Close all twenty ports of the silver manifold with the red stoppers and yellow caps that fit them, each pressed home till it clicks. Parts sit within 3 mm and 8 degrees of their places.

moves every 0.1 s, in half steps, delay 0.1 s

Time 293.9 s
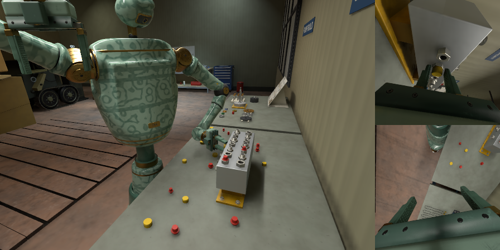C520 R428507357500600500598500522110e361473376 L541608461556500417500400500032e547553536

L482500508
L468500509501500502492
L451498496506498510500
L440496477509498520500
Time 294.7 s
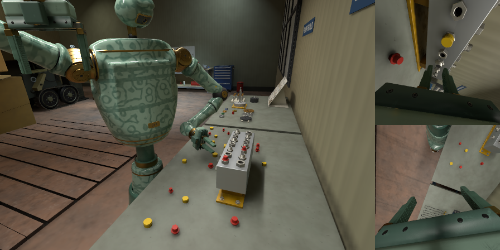C520 R428507357500600500598500522110e361473376 L524607451556522420522403489024e544558532

L451492417517498537500e492520442
L453494416517498537500e489520437
L457494414517498537500e487520431
L459494415518498536500e485518427
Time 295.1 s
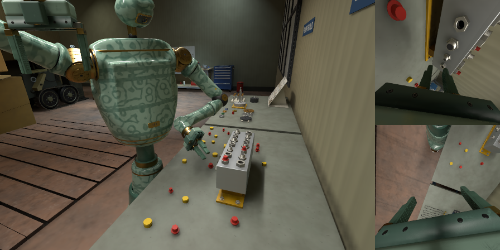C520 R428507357500600500598500522110e361473376 L514606434549545425547414478024e542562520

L459494415518498536500e482514425
L458496416517498537500e478508423
L456498417517498537500e476504419
L454498418517498534500e473502418
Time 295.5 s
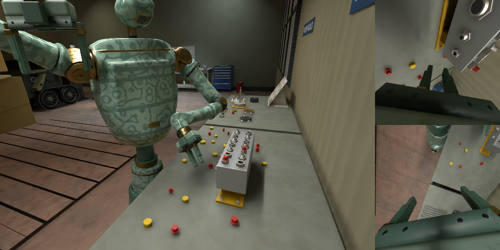C520 R428507357500600500598500522110e361473376 L506606415536565434567432470024e538565504

L452500422517498534500e470500420
L444502428517498537500e465496425
L432510452517496537500e463500441
L422518478517496537500
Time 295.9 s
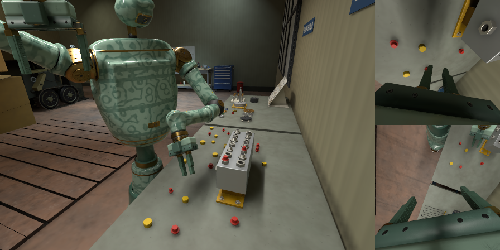C520 R428507357500600500598500522110e361473376 L495607399519580444582455464024e532566487

L427528517518498536500
L438536545517498534500
L457544558515498533500
L470546552513498530500
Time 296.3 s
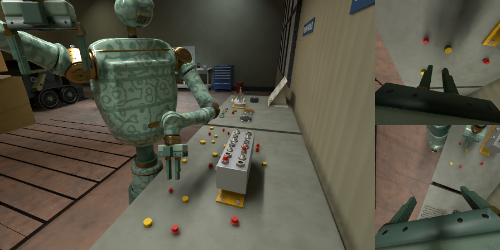C520 R428507357500600500598500522110e361473376 L480613403499589455591482462024e525568484

L484542535511498523500
L494536517509498516500
L499522505505498509500
hold
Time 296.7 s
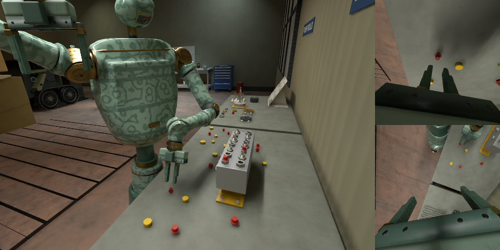C520 R428507357500600500598500522110e361473376 L477622410486591462593499463024e526571490

L501500502
hold
hold
hold
L498516504
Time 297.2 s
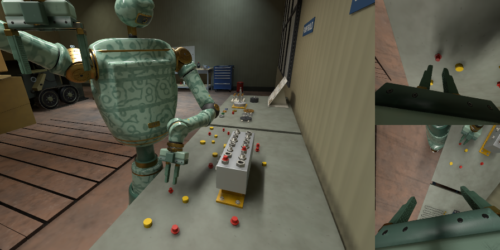C520 R428507357500600500598500522110e361473376 L477622410485591462593500463024e526571490

L496532505
L496536505
L499528503
L500520500
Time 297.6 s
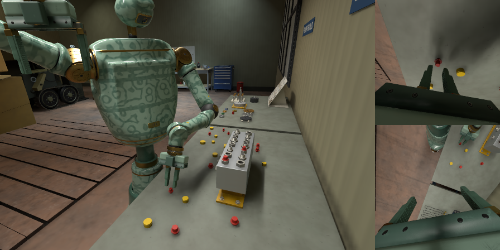C520 R428507357500600500598500522110e361473376 L477628411485591462593500463024e525572491

L500512500
L498506501
L499504503
hold
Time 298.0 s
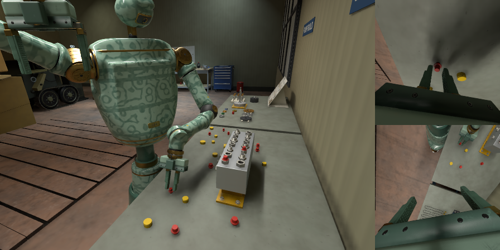C520 R428507357500600500598500522110e361473376 L477631411485591462593500463024e524572492

hold
L500498500500500500475
hold
hold
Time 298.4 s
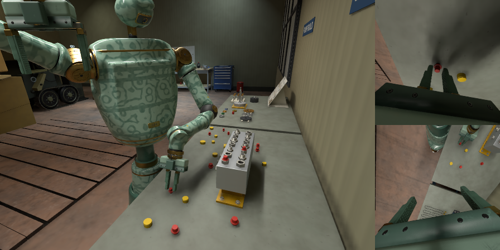C520 R428507357500600500598500522110e361473376 L477631411485591462593500463012e524572492

hold
L500498500
L500486500
L500470500498500497500
L502462496493498488500
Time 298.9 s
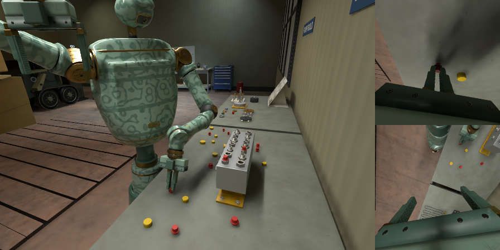C520 R428507357500600500598500522110e361473376 L477630411485591462593500463011e524572492

L504460491488498479500
L508458482485496470500
L511458475483494466500
L517460469483494466500
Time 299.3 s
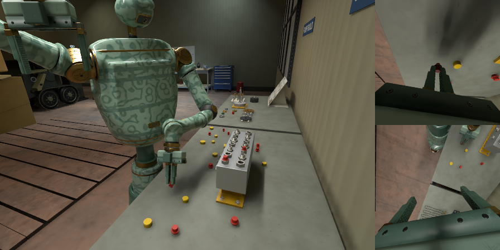C520 R428507357500600500598500522110e361473376 L478621408498589455592484465011e523573491

L520464467480494465500
L525466467480494465500e487498478
L530468468482494464500
L535472473483496466500
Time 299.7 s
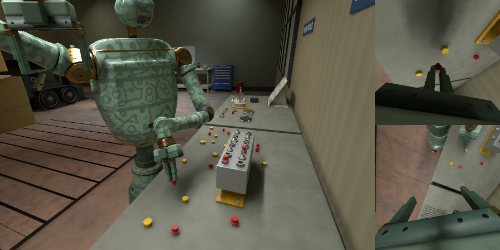C520 R428507357500600500598500522110e361473376 L482613402521579443586457473011e519573486

L542474480481496467500
L546478492480494465500
L550484503482494464500
L547490517482494464500
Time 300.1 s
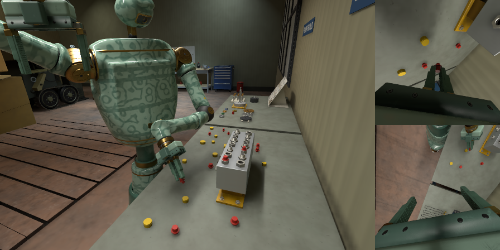C520 R428507357500600500598500522110e361473376 L490608397541563434574435483011e518572484

L543494530481494467500e516502523
L536498542481494467500
L532500546482494464500
L527502549482494464500
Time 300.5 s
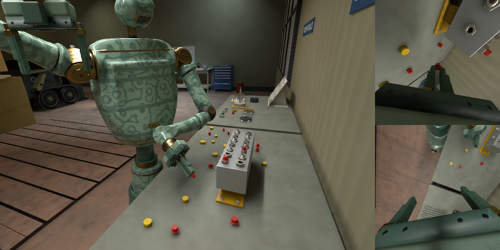C520 R428507357500600500598500522110e361473376 L499606402557541429556417496011e521573489

L525502550483494466500
L525506550483494466500
L527506549481494467500
L531504542482494469500e498506520
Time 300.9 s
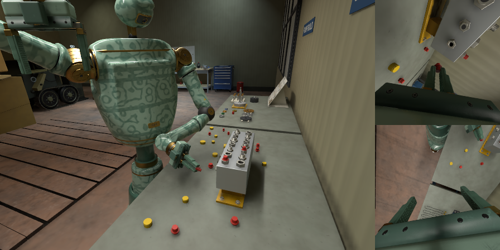C520 R428507357500600500598500522110e361473376 L505607413567516427533406510011e521576497

L533504532486494471500
L530502515489496477500
L522502506491498484500
L512500500495498491500
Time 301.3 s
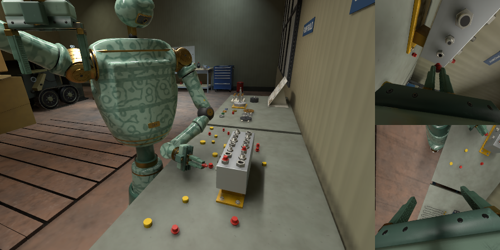C520 R428507357500600500598500522110e361473376 L511608420570493429513403522011e520577500

hold
hold
hold
L510500497
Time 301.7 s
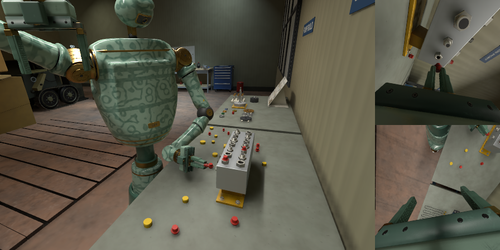C520 R428507357500600500598500522110e361473376 L512608419570489429509403524011e520577500

L525502488
L537500481
L537500480
L533500485
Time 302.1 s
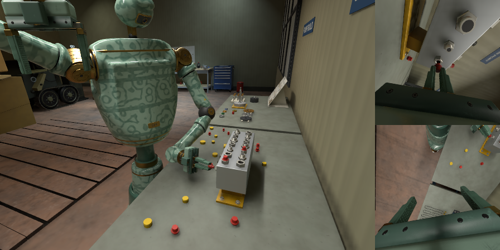C520 R428507357500600500598500522110e361473376 L518608416570489430509403524011e522576499

L531498489
L527498491
L531498489
L531498489
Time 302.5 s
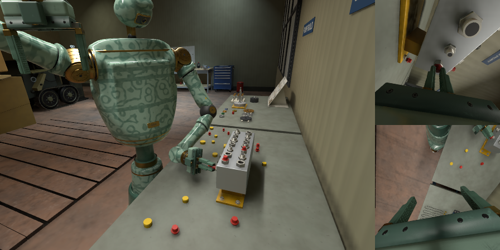C520 R427507358500600500598500522110e361473376 L521608415569490428510403524011e524574498

L531498489
hold
hold
L508500498500498500500
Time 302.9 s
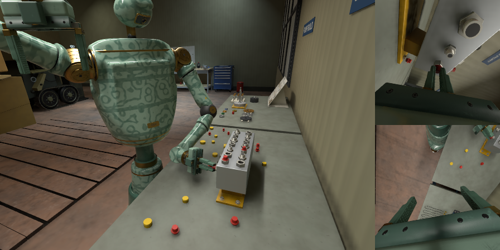C520 R427507358500600500598500522110e361473376 L521608415569489428510403524011e525574498

L510498497
hold
L511498498500498500510
L509498499
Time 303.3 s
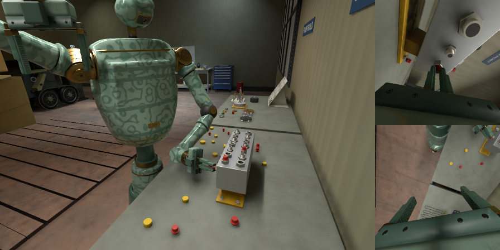C520 R428507357500600500598500522110e361473376 L521608415569489428510403524013e524574498

L503500498
L500498500
L497498502500500500506
L482498506
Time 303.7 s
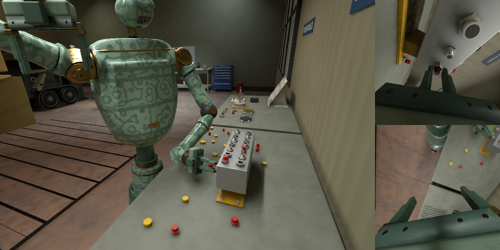C520 R428507357500600500598500522110e361473376 L522608415570489429509403524028e524574498

L469502511501500502508
L460500512504500511500
L459498505508500521500
L461498493511500531500
